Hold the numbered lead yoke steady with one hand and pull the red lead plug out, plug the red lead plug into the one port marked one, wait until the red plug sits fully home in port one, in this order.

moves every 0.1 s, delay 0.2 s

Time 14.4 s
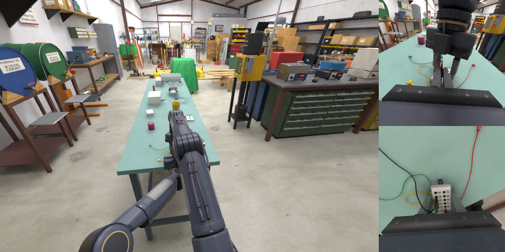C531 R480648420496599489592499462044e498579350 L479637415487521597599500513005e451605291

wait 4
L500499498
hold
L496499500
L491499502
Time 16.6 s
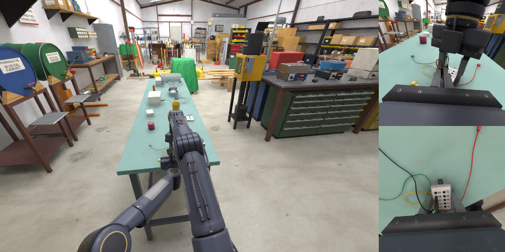C531 R480648420496599489592499462044e498579350 L474640417487521597599501513005e449607291

hold
hold
L501503498
L501506498
L501508498
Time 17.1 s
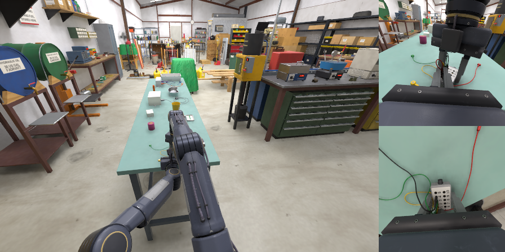C531 R480648420496599489592499462044e498579350 L474640417487521597599501513005e449608291

L501509498
L501509498
L501510497
hold
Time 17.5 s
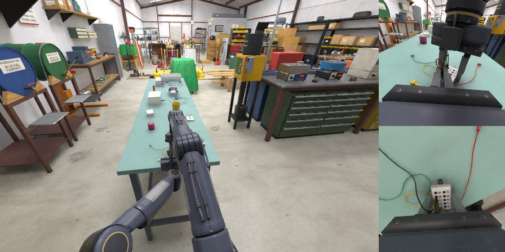C531 R480648421496599489592499462044e498580351 L474641417487519597599501513005e450608292

hold
L501503498
L500500498
L500499498
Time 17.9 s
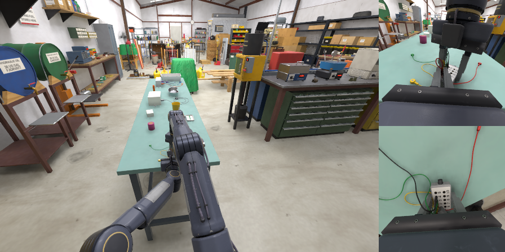C531 R480648421496599489592499462044e498580351 L474642417487519597599501513005e450609292

L500498498
hold
hold
L500498498500500500512
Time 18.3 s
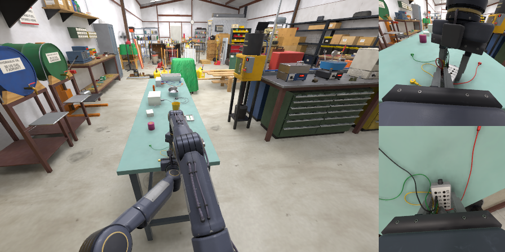C531 R480648420496599489592499462044e498579350 L474642417487521597599501513005e449608291

hold
hold
hold
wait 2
L500498492
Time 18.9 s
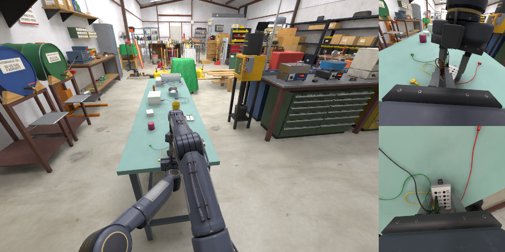C531 R480648420496599489592499462044e498579350 L474641417487521597599501513017e449608291

L502496479
R500502499 L501494466e480466491
R500500499 L498492457
R500499500500500500511 L495491452
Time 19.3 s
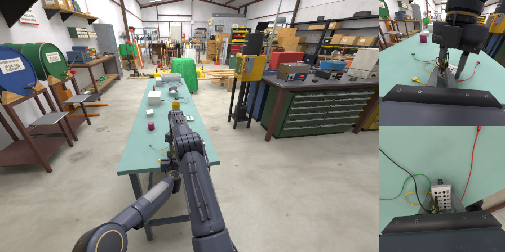C531 R480648420496599489592499462044e498579350 L475640411487521597599501513017e444599289

L493492452
L490493452
R500499498 L487493452
R500499498503500499500 L485494453
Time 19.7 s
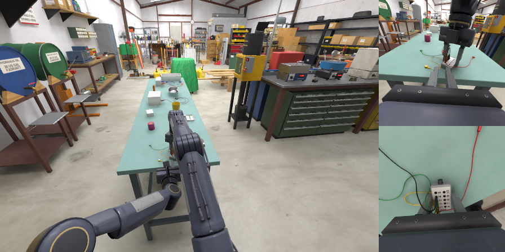C531 R480648421496599489592499462044e498580350 L473638393487521597599501513017e435587284

R500499499509500497500 L483495455e480478481
R500499498513500495500 L482495458e482480481
R500498498515500494500 L484496465e484485483
R500497499516500494500 L488498476
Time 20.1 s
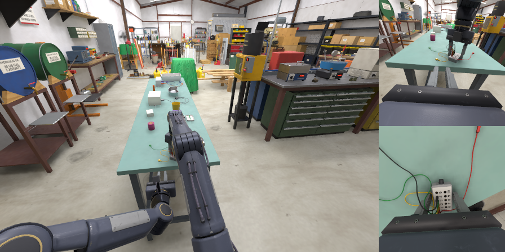C531 R480649421498600495592499462055e497576348 L467635373487521597599500513017e425577276

R500497499515500494500 L495499490
R500497499515500494500 L499499497
R500497499516500494500
R500497498515500493500
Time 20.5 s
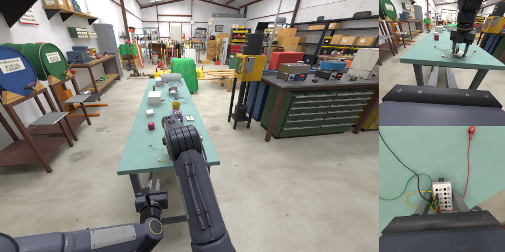C531 R480648421507598517592500461055e494565338 L462634363487521597599500513017e420572271

R500498499515500493500
R500498499515500494500
R500497498514500495500
R500498498511500496500
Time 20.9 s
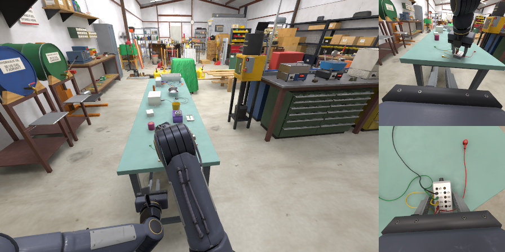C531 R480647421518589542592500462055e486559327 L462634363487521597599501513017e420572271

hold
R500499499501500499500
hold
R499498499500500500460
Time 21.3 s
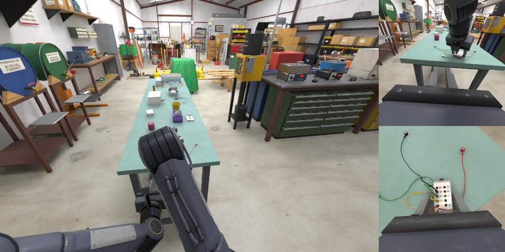C531 R480647421522582552592500461055e482559324 L462634363487521597599501513017e420572271

R500498499500500500460
R500499499501500500460
hold
R500499498500500500460
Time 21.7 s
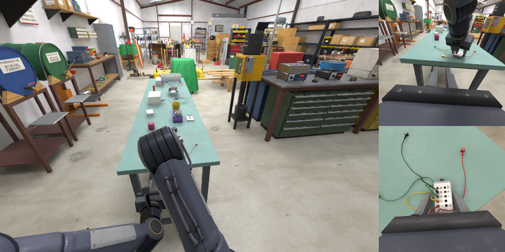C531 R480647421522582553592500462055e482559323 L462634363487521597599501513017e420572271

R500499498500500500490
R501499503500497500490
R503499511500492500490
R505499519500488500500
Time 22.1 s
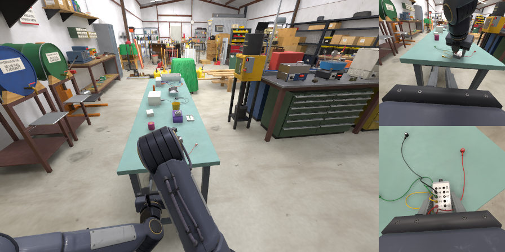C531 R480647421522582553593500462044e482559324 L462634363487521597599501513017e420572271

R505500523500485500500
R506500525500483500500
R506500526500482500500
R506500526500482500500
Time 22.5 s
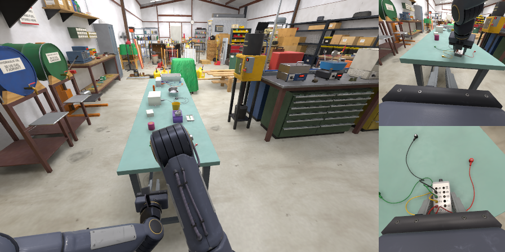C531 R482647430511582556598500481044e492560332 L462634363487521597599501513017e420572271

R506500526500482500500
R506500525500482500500
R507499525500482500500
R507499525500482500500
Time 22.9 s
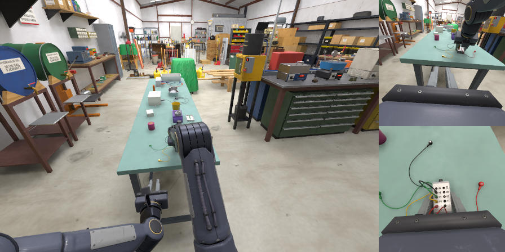C531 R484647442495582557600500508044e506565341 L462634363487521597599501513017e420572271

R506499525500482500500
R506499525500482500500
R506499524500483500500
R506499522501484500500
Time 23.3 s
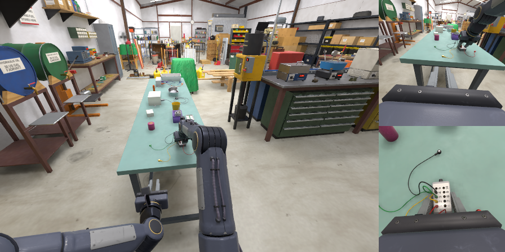C531 R487647453480582553594500535044e517576351 L462634363487521597599501513017e420572271

R505499518501487500500
R503499512500491500500
R501499504
hold
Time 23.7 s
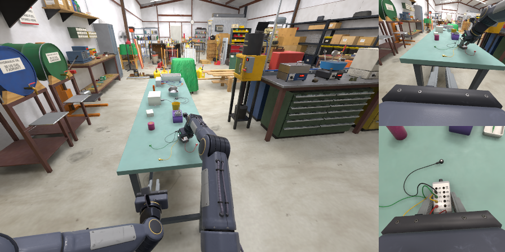C531 R489647463469582548584500555044e520590358 L462634362487521597599501513017e420572270

hold
hold
hold
hold
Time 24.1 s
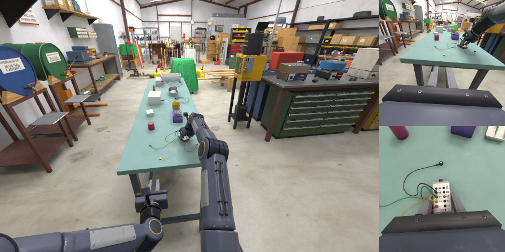C531 R490647464468582547583500556044e520590358 L462634362487521597599501513017e420572271

R500500498
hold
hold
R499500498500500500518
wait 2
R500500498
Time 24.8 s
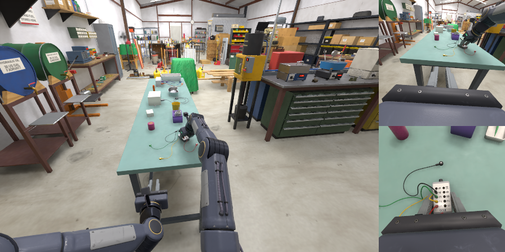C531 R489647463468582548583500556044e520590358 L461634363487521597599501513017e420572271

hold
hold
R501493496
R504485493
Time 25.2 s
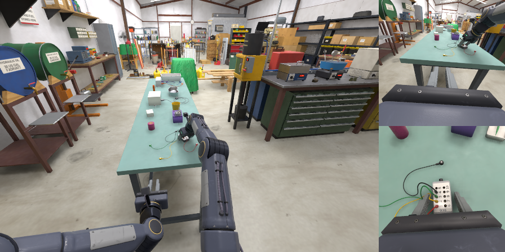C531 R489647463468582547583500556062e520590358 L461634362487521597599501513017e420572270

R507476489
R508469487
R508465486
R508464487
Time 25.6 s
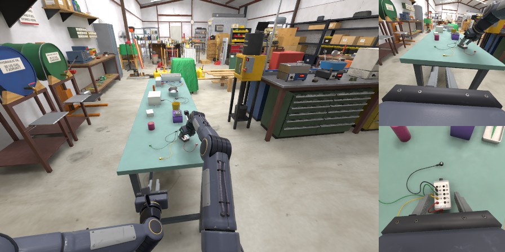C531 R491642461468582547583500556062e522585355 L462634362487521597599501513017e420572270

R507467488
R506471490
R504480493
R502491496
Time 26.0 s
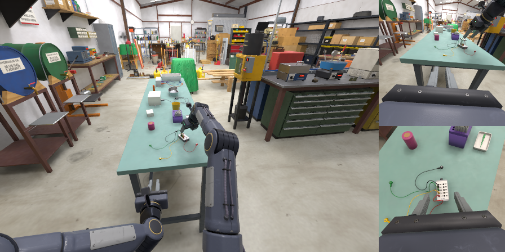C531 R494627456468582548583500556062e524575350 L461634363487521597599501513017e420572271

hold
hold
hold
hold
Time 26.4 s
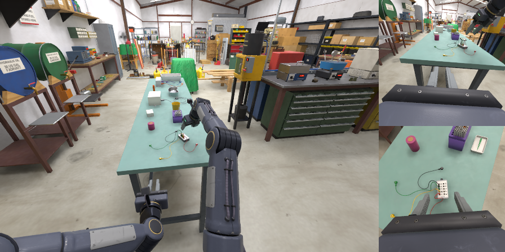C531 R496622454468582547583500556062e525573348 L461634363487521597599501513017e420572271

R500499499
hold
hold
hold
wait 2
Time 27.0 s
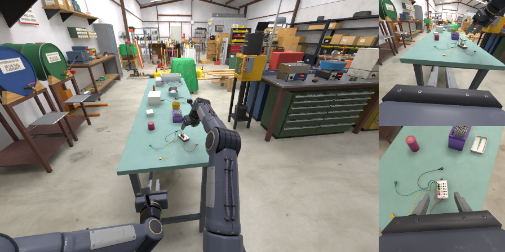C531 R496622455468582547583500556062e525574349 L461634363487521597599501513017e420572271

hold
hold
hold
hold
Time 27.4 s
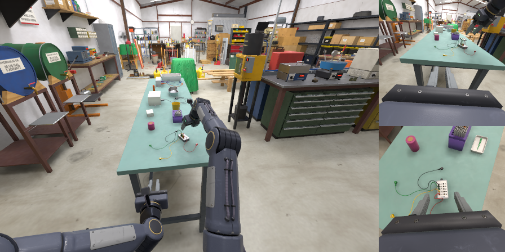C531 R496622455468582547583500556062e525574349 L461634363487521597599501513017e420572271

hold
hold
hold
hold
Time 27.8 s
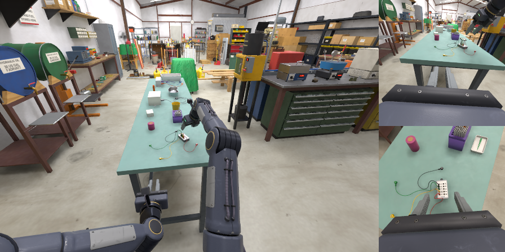C531 R496622455468582547583500556062e525574349 L461634363487521597599501513017e420572271

hold
hold
hold
hold
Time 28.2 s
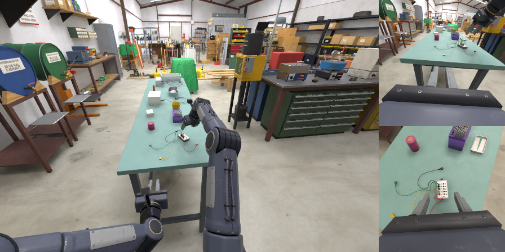C531 R496622455468582547583500556062e525574349 L461634363487521597599501513017e420572271

done
